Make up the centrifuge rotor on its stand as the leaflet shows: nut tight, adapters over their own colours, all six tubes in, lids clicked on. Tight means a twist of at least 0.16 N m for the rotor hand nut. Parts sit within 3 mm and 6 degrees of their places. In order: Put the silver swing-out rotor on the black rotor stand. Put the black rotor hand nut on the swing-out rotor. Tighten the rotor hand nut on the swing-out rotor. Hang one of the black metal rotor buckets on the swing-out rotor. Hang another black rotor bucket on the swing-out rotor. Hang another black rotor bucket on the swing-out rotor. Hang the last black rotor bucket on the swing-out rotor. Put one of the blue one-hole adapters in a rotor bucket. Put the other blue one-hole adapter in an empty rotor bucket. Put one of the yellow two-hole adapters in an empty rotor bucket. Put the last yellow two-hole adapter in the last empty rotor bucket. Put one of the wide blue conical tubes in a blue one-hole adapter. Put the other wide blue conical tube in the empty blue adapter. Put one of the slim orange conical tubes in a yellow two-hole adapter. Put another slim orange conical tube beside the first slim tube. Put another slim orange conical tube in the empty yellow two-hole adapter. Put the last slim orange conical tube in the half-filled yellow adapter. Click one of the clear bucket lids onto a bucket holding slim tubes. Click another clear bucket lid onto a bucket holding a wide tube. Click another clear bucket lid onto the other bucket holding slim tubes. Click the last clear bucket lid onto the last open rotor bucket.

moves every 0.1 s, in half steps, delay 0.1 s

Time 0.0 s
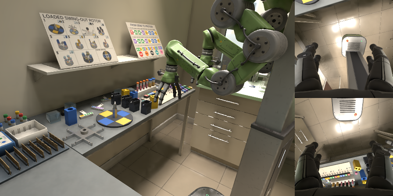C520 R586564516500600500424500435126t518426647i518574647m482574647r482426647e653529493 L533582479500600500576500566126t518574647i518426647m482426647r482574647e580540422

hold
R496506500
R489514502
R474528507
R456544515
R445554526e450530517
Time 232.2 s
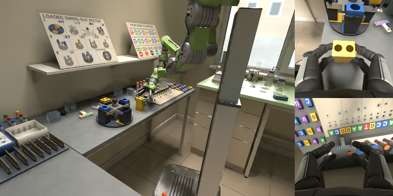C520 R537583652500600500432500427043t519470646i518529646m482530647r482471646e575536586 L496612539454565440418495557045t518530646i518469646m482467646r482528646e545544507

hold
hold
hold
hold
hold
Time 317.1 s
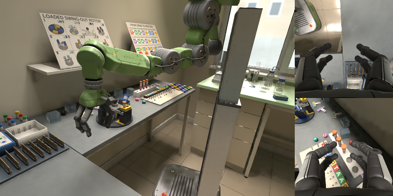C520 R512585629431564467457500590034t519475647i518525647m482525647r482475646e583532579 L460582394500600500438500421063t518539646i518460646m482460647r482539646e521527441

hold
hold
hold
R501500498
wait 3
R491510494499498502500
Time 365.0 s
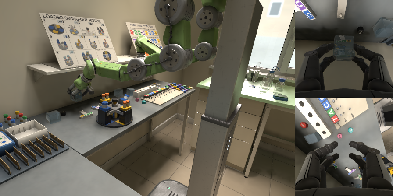C520 R490582576501600498543498410027t519478646i518522647m482522647r482479647e550539533 L402594510444577532450500413040t518528646i518472646m482472646r482528646e501538447

L556460505500456500500e538498502
L552468505500452500500
L547470506500450500500
L545472505500450500500
L545472505500450500500
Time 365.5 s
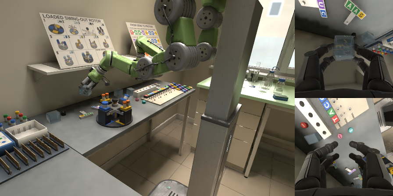C520 R490583576501600498543498410027t519478646i518522647m482522647r482479647e550539533 L415585511436577506491500400040t518528646i518472646m482472646r482528646e507536449

L543472504500450500500
L543474506498450499500
L543476506498450499500
L543476506500450500500
L543476506500450500500
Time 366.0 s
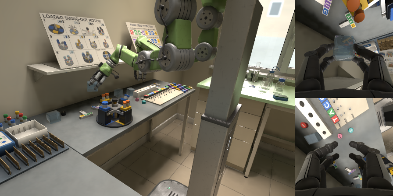C520 R490583576501600498543498410027t519478646i518522647m482522647r482479647e550539533 L427578511440577477536501407040t518528646i518472646m482472646r482528646e506530460

L545476505500450500500
L550480504500450500500
L552484505501450498500
L547498506499454497500
L535518503498458499500
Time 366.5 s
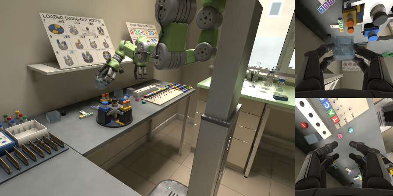C520 R490583576501600498543498410027t519478646i518522647m482522647r482479647e550539533 L439575512456577454573500431040t518528646i518472646m482472646r482528646e503521473

L522528500500468500500
L510524497500478500500
L503514497500488500500
hold
hold
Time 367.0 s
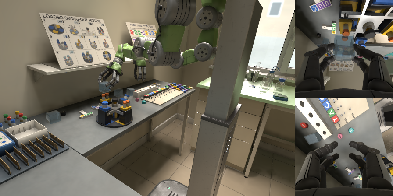C520 R490583576501600498543498410027t519478646i518522647m482522647r482479647e550539533 L442580512465576446584500445040t518528646i518472646m482472646r482528646e500518478

hold
hold
hold
hold
hold
L503512497501502498500e501512498
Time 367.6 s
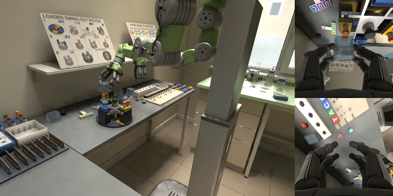C520 R490583576501600498543498410027t519478646i518522647m482522647r482479647e550539533 L442580512464576446584500445040t518528646i518472646m482472646r482528646e500518478

L506524496501504498500
L505538493
L503544497
L501540498
L501528498
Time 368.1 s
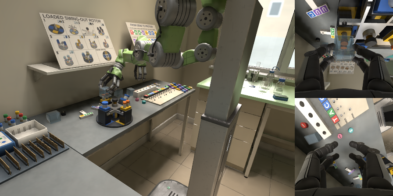C520 R490583576501600498543498410027t519478646i518522647m482522647r482479647e550539533 L443590512464577447583500444040t518528646i518472646m482472646r482528646e500523479

hold
hold
L501498496
hold
hold
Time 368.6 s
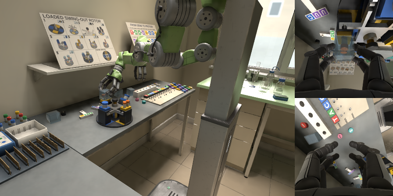C520 R490583576501600498543498410027t519478646i518522647m482522647r482479647e550539533 L443591512464577447583500444040t518528646i518472646m482472646r482528646e500524478

hold
L501500498
L501504496500498500500
L502508494498496499500e495508507
L502510494
L501510496500500500500
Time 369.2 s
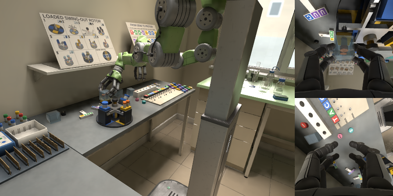C520 R490583576501600498543498410027t519478646i518522647m482522647r482479647e550540533 L443593511465576445584499445040t518528646i518472646m482472646r482528646e499525479

L501510498502504501500
L503512497
L503510497500504500500
L503510499
L503512499
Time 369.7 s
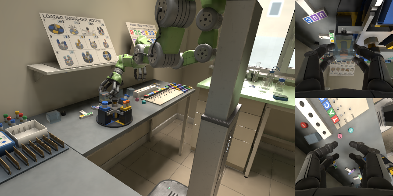C520 R490583576501600498543498410027t519478646i518522647m482522647r482479647e550540533 L443596512464576447582499443040t518528646i518472646m482472646r482528646e500527479

L503514497
L501518496
L501522496
L503526497
L501530496
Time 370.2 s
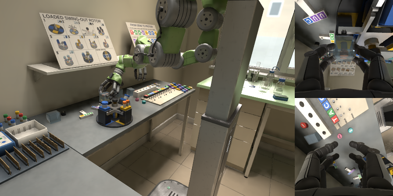C520 R491582576500600498543498410027t519478646i518522647m482522647r482479647e550540534 L443596512463576447582500443040t518528646i518472645m482472646r482528646e499527479

L498502499500500500500
L501500498501500498500
hold
hold
hold
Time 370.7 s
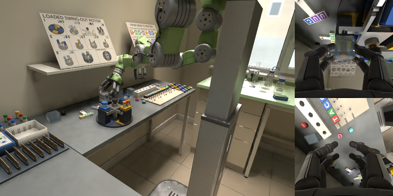C520 R490583576501600498543498410027t519478646i518522647m482522647r482479647e550540534 L443596512464577447582499442040t518528646i518472645m482472646r482528646e500527479

hold
hold
hold
hold
hold
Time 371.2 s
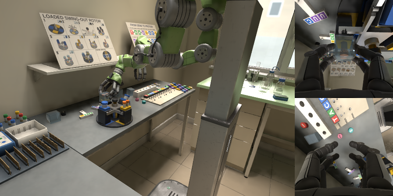C520 R490583576501600498543498410027t519478646i518522647m482522647r482479647e550540534 L443596512463577447582499442040t518528646i518472645m482472646r482528646e500527479

L501498498
L501498498500500500500
hold
hold
hold
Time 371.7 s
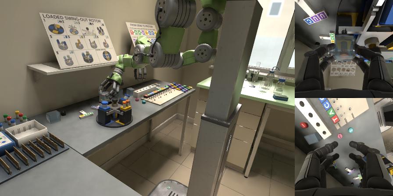C520 R490583576501600498543498410027t519478646i518522647m482522647r482479647e550540534 L443596512463577447582499442040t518528646i518472645m482472646r482528646e500527479

hold
hold
hold
Lt500476492i500533487m500534487r500466487
L501502496t500490497i500515496m500515496r500485496
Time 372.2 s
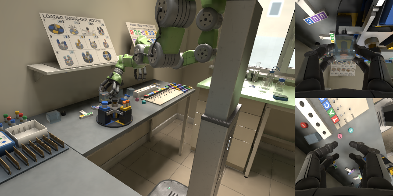C520 R490583576501600498543498410027t519478646i518522647m482522647r482479647e550540533 L443596512463577447582499442040t518528646i518472645m482472646r482528646e500527479

L504504495500498500500t500501500i500500501m500500501r500500501
Lt500501500i500499500m500499500r500501500e499506502
Lt500502500i500499500m500499500r500501500
Lt500502500i500499500m500499500r500502500
Lt500504500i500497500m500496500r500504500
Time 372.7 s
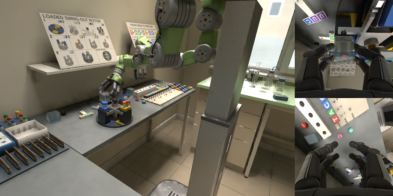C520 R490583576501600498543498410027t519478646i518522647m482522647r482479647e550540534 L443596512464577447582499443046t518531646i518469646m482469646r482531646e500528478

Lt500510500i500489500m500489500r500511500
Lt500512500i500486500m500487500r500513500
Li500490500m500490500r500510500
hold
hold
